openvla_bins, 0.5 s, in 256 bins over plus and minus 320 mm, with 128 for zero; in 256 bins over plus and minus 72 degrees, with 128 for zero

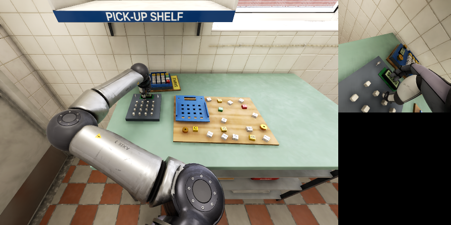R -123 -87 684, 0 73 68, 1 -68 73, 38, tips 13 14 104, 20 64 105, 5 65 105, -8 34 56. Base. Head -67 45. Camera 464, 0 -71 -70

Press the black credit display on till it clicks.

128 130 130 128 128 128 123 128 128 128 127 129 128 128 128 128 128 128 128 128 128 128 128 128
